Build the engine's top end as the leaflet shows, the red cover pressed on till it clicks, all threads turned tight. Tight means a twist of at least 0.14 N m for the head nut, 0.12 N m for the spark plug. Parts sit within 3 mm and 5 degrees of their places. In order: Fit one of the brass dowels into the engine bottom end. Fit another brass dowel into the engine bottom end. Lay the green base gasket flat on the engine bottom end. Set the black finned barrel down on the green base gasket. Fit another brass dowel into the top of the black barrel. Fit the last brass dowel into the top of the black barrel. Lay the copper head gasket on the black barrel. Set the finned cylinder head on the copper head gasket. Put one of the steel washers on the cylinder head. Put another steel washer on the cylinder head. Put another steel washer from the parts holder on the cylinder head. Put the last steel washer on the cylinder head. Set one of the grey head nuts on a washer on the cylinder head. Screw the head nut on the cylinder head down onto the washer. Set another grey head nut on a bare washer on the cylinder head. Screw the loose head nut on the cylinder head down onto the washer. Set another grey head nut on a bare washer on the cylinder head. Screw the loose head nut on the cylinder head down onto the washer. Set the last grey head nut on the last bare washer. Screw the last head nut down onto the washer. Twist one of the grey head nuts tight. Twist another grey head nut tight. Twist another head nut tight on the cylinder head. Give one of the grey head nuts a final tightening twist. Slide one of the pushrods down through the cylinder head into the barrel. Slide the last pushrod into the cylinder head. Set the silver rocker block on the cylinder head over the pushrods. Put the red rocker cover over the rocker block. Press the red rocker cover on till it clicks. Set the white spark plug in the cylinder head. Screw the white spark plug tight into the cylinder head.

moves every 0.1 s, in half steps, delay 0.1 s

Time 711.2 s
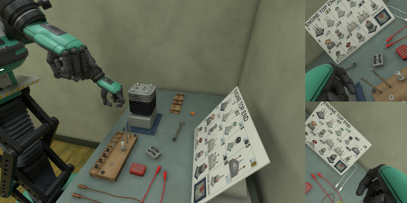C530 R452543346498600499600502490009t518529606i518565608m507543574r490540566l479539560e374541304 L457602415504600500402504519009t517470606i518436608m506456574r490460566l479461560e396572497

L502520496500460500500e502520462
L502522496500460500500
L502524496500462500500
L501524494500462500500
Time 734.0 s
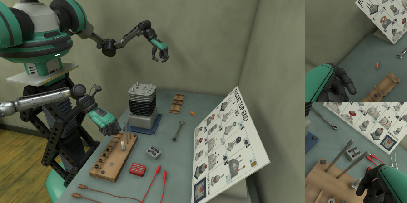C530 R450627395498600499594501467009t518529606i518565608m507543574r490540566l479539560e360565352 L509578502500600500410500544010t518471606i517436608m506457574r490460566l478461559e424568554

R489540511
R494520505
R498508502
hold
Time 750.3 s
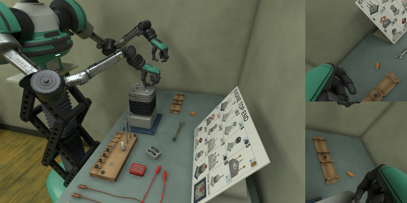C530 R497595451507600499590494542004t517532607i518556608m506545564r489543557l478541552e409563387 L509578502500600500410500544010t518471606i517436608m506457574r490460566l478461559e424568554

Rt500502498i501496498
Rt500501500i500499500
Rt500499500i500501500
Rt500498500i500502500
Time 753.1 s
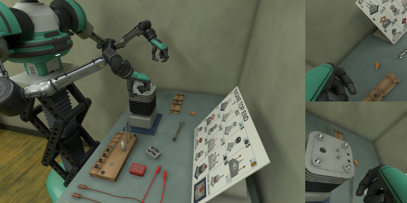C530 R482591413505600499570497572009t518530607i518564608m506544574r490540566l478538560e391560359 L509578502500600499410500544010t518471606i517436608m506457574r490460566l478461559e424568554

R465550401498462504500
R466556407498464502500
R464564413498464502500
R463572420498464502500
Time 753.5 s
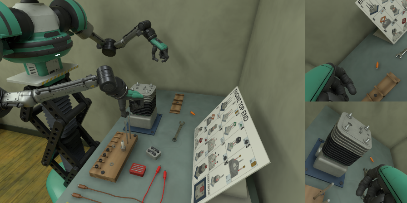C530 R475601392503600500548498587009t518530607i518564608m506544574r490540566l478538560e383558354 L509578502500600500410500544010t518471606i517436608m506457574r490460566l478461559e424568554

R464582428498466502500
R465588435498468502500
R464590444498470502500
R466590447498472502500
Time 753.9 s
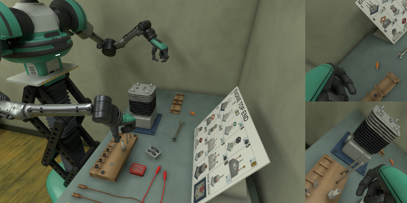C530 R467617377502600500526499597009t518530607i518564608m506544574r490540566l478538560e381560354 L509578502500600500410500544010t518471606i517436608m506457574r490460566l478461559e424568554

R469582455498472502500
R474566465496474502500
R483546476496480500500
R490526485498486500500
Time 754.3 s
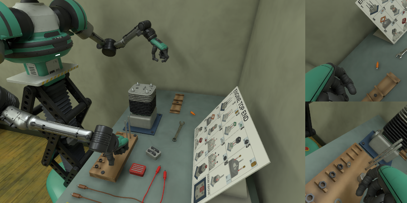C530 R460634367500600500506500600009t518530607i518564608m506544574r490540566l478538560e385562358 L509578502500600500410500544010t518471606i517436608m506457574r490460566l478461559e424568554

R495510492
hold
hold
R493504511
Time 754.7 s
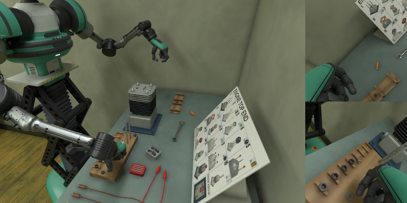C530 R458637365500600499500501600009t518530607i518564608m506544574r490540566l478538560e387562359 L509578502500600500410500544010t518471606i517436608m506457574r490460566l478461559e424568554

R488510519
R488516515
R495516507
R498512502
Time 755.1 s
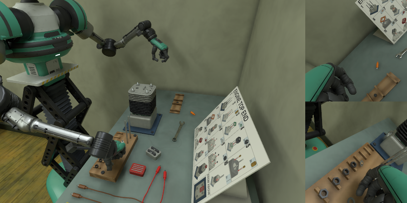C530 R457639368500600499500501600009t518530607i518564608m506544574r490540566l478538560e385564359 L509578502500600500410500544010t518471606i517436608m506457574r490460566l478461559e424568554

hold
hold
hold
R500500500
R500502500
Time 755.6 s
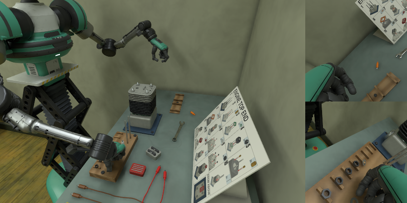C530 R457641368500600499500501600009t518530607i518564608m506544574r490540566l478538560e385564360 L509578502500600500410500544010t518471606i517436608m506457574r490460566l478461559e424568554

R500506500
R500506500
R500506500
hold
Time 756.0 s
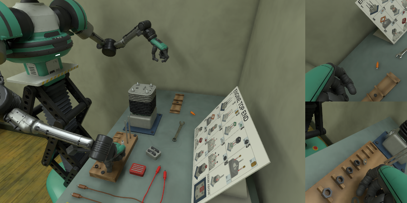C530 R457642368500600499500501600008t518530607i518564607m506544574r490540566l478538560e386564360 L509578502500600500410500544010t518471606i517436608m506457574r490460566l478461559e424568554

R500500500
hold
Ri500501501
hold
hold
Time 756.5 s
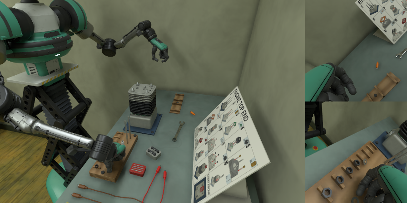C530 R457642368500600499500501600009t518530607i518564607m506544574r490540566l478538560e386564360 L509578502500600500410500544010t518471606i517436608m506457574r490460566l478461559e424568554

hold
Rt500504500i500497501
Rt500505500i500495501
Ri500495500
Ri501495500
Rt500498500i500499500
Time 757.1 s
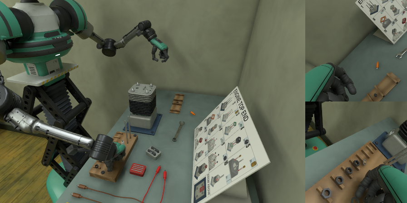C530 R457642368500600499500501600003t518534607i518560608m507544574r490540566l478538560e386564360 L509578503500600500410500544010t518471606i517436608m506457574r490460566l478461559e424568554

Rt500500498i500497498m500500499r500500499l501501499
Rt500502497i500497498m500500497r500500497l501500497
Rt500503498i501496498
Rm500500497r500500497l501500497
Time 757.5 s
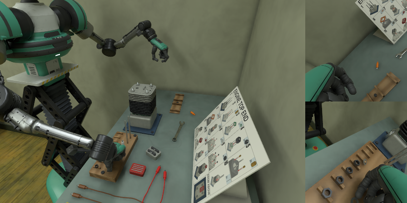C530 R457642368500600499500501600003t518533606i518559607m507544573r490540565l479539559e386564360 L509578502500600500410500544010t518471606i517436608m506457574r490460566l478461559e424568554

Rm500500497r500500497l501500497
Rm500500497r500500497
R500496500m500500497r500500497l500501498
R500488500
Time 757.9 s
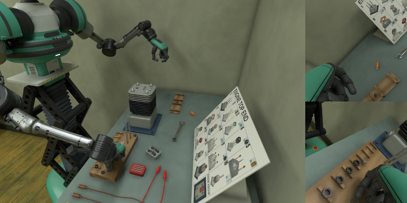C530 R457642368500600499500501600003t518533606i519559607m507544569r491540561l480539555e386564360 L509578502500600500410500544010t518471606i517436608m506457574r490460566l478461559e424568554

R500472500m500500497r499501498l500501499
R502452504502506500500t500502499i500497499m500500497l500501499
R507432511502512500500t500501499m500500499r499502499
R517418524500522500500m500500501r500501501l500500501
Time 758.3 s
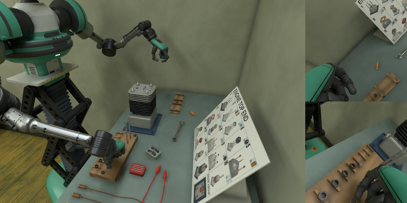C530 R457636368500600500502500600003t518533606i518559608m507544566r490541559l479540553e383563358 L509578502500600500410500544010t518471606i517436608m506457574r490460566l478461559e424568554

R526412537500528500500
R536414548500532500500m500500502
R540418556500534500500
R543426564502536502500
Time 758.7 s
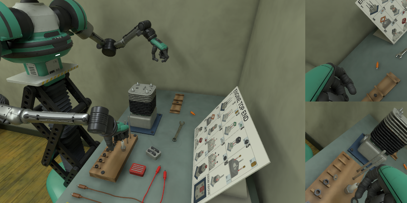C530 R463617377500600499523501597003t518533606i518559608m507544567r490541560l478540554e379560354 L509578502500600500410500544010t518471606i517436608m506457574r490460566l478461559e424568554

R544432570502536502500
R543438576500534500500e521494506
R539448582500532500500e525496509
R534460591500528500500
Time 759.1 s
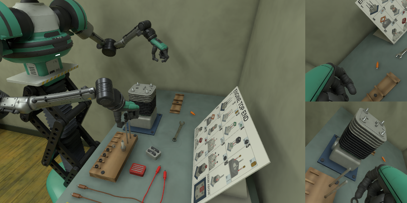C530 R471605389499600499544501590003t518533606i518559608m507544568r490541560l478540554e382560354 L509578502500600500410500544010t518471606i517436608m506457574r490460566l478461559e424568554

R535468595502526500500
R539468594502528498500
R540468592500530500500
R544466590500530500500
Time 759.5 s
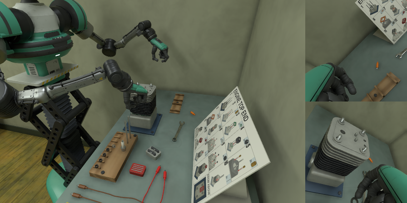C530 R479598408499600500561501579003t518533606i518559608m507544568r490541560l478540554e390561360 L509578502500600500410500544010t518471606i517436608m506457574r490460566l478461559e424568554

R546468586500530500500
R542470574500528500500
R533476561500524498500
R523488542500516498500
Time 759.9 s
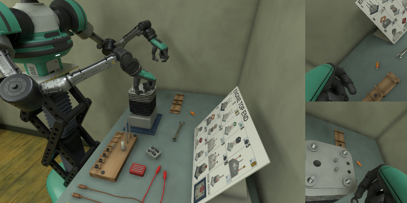C530 R489591426498600499576502564003t518533606i518559608m507544568r490541560l478540554e401560370 L509578502500600500410500544010t518471606i517436608m506457574r490460566l478461559e424568554

R513496525500510500500
R507498509
hold
Rr500500501
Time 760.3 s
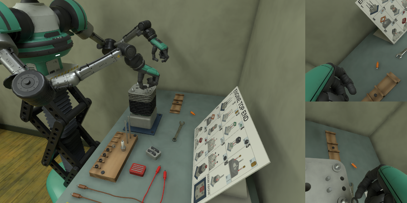C530 R493589432499600499582502558003t518533606i518559608m507544568r490541560l478540554e405560374 L509578503500600500410500544010t518471606i517436608m506457574r490460566l478461559e424568554

R498500500
R496502502500500498500
R493504507499500494500
R489506509499500490500
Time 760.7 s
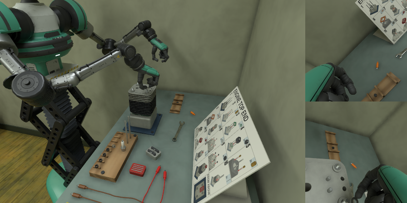C530 R492590432500600499582501558003t518533606i518559608m507544568r490541561l478540554e405560374 L509578502500600500410500544010t518471606i517436608m506457574r490460566l478461559e424568554

R489508511497500490500
R491510509497500494500
R496508504
hold
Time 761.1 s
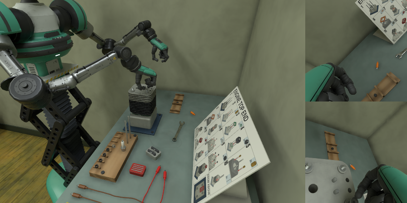C530 R491592434505600498582497558003t518533606i518559608m507544568r490541561l478540554e403562374 L509578502500600500410500544010t518471606i517436608m506457574r490460566l478461559e424568554

R502504500
hold
R502502500
R502502500
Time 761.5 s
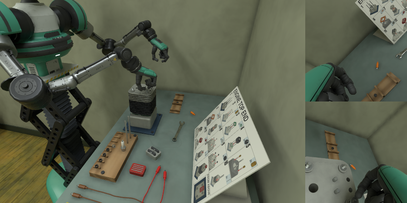C530 R491592434505600498582497558003t518533606i518559608m507544568r490541561l478540554e402563374 L509578502500600500410500544010t518471606i517436608m506457574r490460566l478461559e424568554

R502502500
R500502500
R500502500
R500502500
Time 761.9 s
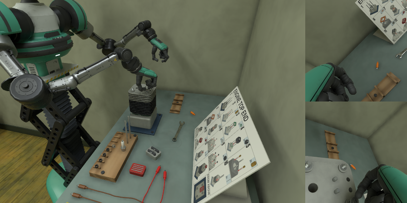C530 R491593434505600498582497558003t518533606i518559608m507544568r490541561l478540554e403563374 L509578502500600500410500544010t518471606i517436608m506457574r490460566l478461559e424568554

hold
hold
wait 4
R498502500
hold
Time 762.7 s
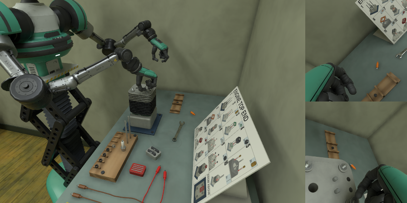C530 R491593434505600498582497558003t518533606i518559608m507544568r490541561l478540554e403563374 L509578502500600500410500544010t518471606i517436608m506457574r490460566l478461559e424568554

R500502500
R500502500
hold
hold
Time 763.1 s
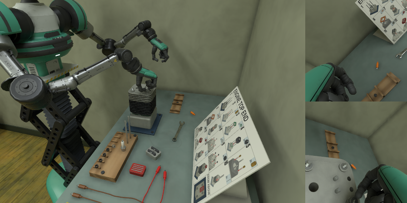C530 R491594434505600498582497558003t518533606i518559608m507544568r490541561l478540554e402563374 L509578502500600500410500544010t518471606i517436608m506457574r490460566l478461559e424568554

hold
hold
hold
R500504500
R500506500
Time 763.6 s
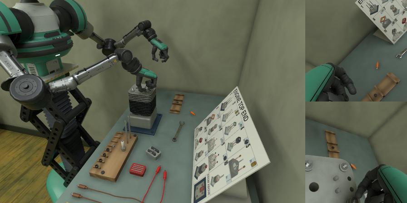C530 R491594434505600498582497558003t518533606i518559608m507544568r490541561l478540554e402563374 L509578502500600500410500544010t518471606i517436608m506457574r490460566l478461559e424568554

R500508500
hold
R498502500
hold
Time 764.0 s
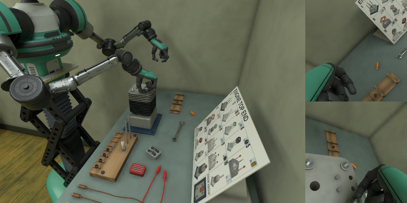C530 R491595434505600498582497558003t518533606i518559608m507544568r490541561l478540554e402563374 L509578502500600500410500544010t518471606i517436608m506457574r490460566l478461559e424568554

hold
hold
Rt500501500i500498499
R498498500t500500501i500499500
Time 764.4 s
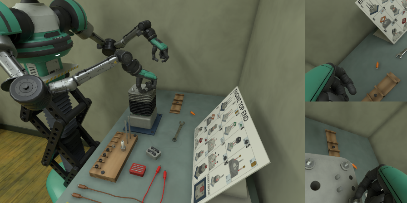C530 R491595434505600498582497558003t518533606i518559608m507544568r490541561l478540554e402563374 L509578502500600500410500544010t518471606i517436608m506457574r490460566l478461559e424568554

R498484500t500499500i500501500
R498470500t500498500i500502500
R500472500t500496500i499505500m500500501r500500501l500500501
Rt500497500m500500504r500500502l500500502
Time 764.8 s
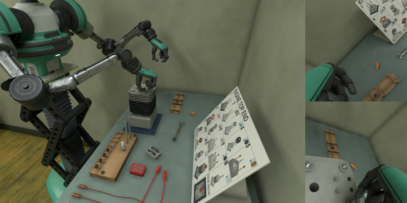C530 R491592434505600498582497558004t518532606i518560608m507544568r490541561l478540554e402563374 L509578502500600500410500544010t518471606i517436608m506457574r490460566l478461559e424568554

Rm500500505l500500503
Ri500501500r500500502l500500502
Rm500500503r500500502l500500502
Rr500500502e492520517
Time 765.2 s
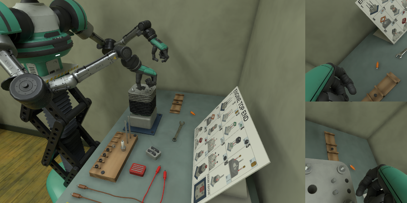C530 R491591434505600498582497558009t518530606i518564608m507544572r490541563l478540557e403562374 L509578502500600500410500544010t518471606i517436608m506457574r490460566l478461559e424568554

Rr500500502e486542542
Rl501500501e482552556
R500500500500500498500r500499501e483548562
R500500498r500499501e483544568
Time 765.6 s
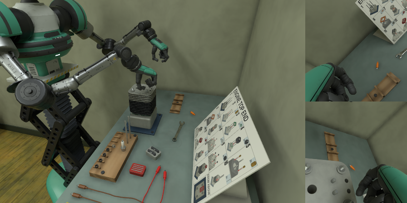C530 R491591434505600498582497558009t518530606i518564608m507543574r490541565l478540558e401569381 L509578502500600500410500544010t518471606i517436608m506457574r490460566l478461559e424568554

R500500498l500499501e486538574
Re489528568
hold
R500500500
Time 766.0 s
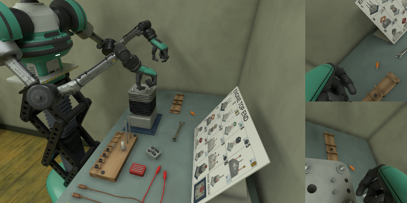C530 R491591434506600498581496558009t518530606i518564608m507544574r490540566l479539559e398577395 L509578502500600500410500544010t518471606i517436608m506457574r490460566l478461559e424568554

hold
hold
hold
R496498498500510502500
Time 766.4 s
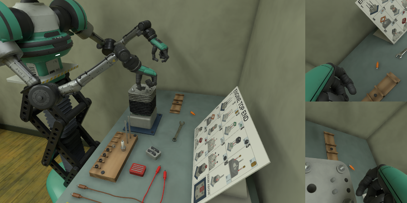C530 R491591434506600498581496558009t518530606i518564608m507544574r490540566l478539560e397577396 L509578502500600500410500544010t518471606i517436608m506457574r490460566l478461559e424568554

R493496495500520502500e496500482
R489494491500528500500e494496464
R484492486500534500500e495492454
R482490484500538502500e495488456
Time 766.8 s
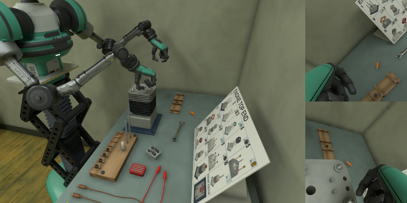C530 R490590433505600497588497548009t518530606i518564608m507544574r490540566l478539560e397577393 L509578503500600499410500544010t518471606i517436608m506457574r490460566l478461559e424568554

R480490482500540502500e498488462
R480492482498540502500e496494478
R480494482498540502500
R478496482500540502500
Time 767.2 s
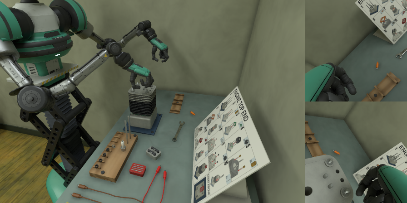C530 R486589430503600495598498521009t518530606i518564608m507544574r490540566l478539560e395575385 L509578502500600500410500544010t518471606i517436608m506457574r490460566l478461559e424568554

R476498483500540502500
R476502481498540502500
R476504479498538502500
R474506479500538502500e492506501
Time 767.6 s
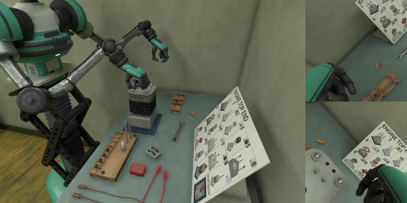C530 R481588426501600495600499492009t518530606i518564608m507544574r490540566l478539560e393578387 L509578502500600500410500544010t518471606i517436608m506457574r490460566l478461559e424568554

R474508479498540502500e496498486
R473510477498540502500e497498488
R473510477498540502500
R471514477498538502500
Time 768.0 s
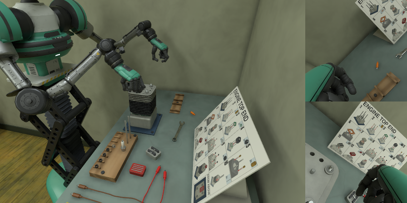C530 R475590421499600494593499464009t518530606i518564608m507544574r490540566l478539560e392578386 L509578502500600500410500544010t518471606i517436608m506457574r490460566l478461559e424568554

R471514477498538502500
R471518475500540502500
R471522473500540502500
R469528473498540502500
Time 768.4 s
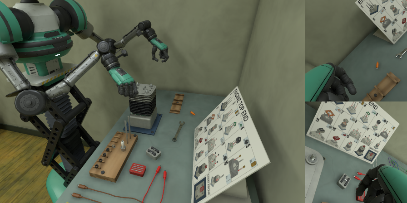C530 R469593416496600495579500439009t518530606i518564608m507544574r490540566l478539560e389580388 L509578503500600500410500544010t518471606i517436608m506457574r490460566l478461559e424568554

R469534473498540502500
R469540471498538502500e468520522
R466548468498538502500e458528535
R466560466498540502500e455526531
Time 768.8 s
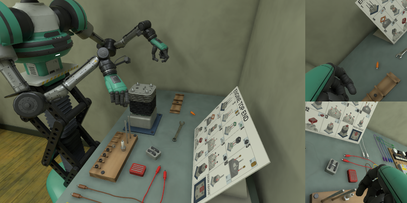C530 R462600411494600496559500419009t518530606i518564608m507544574r490540566l478539560e384584391 L509578502500600500410500544010t518471606i517436608m506457574r490460566l478461559e424568554

R466572464500540502500
R466582462500540500500
R465592460498538500500
R468592461498538502500
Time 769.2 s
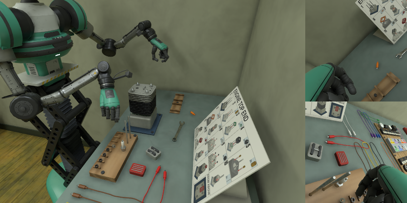C530 R455614403492600498534500406009t518530606i518564608m507544574r490540566l478539560e375588396 L509578503500600500410500544010t518471606i517436608m506457574r490460566l478461559e424568554

R470584465498538502500
R477566472500536500500
R484546480500530500500
R491526491500524500500
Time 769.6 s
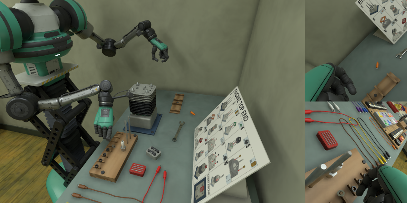C530 R449632396491600499507500400009t518530606i518564608m507544574r490540566l478539560e369590400 L509578502500600500410500544010t518471606i517436608m506457574r490460566l478461559e424568554

R496510496498516502500e511498505
R500502498498508500500
R500500498500502500500
hold
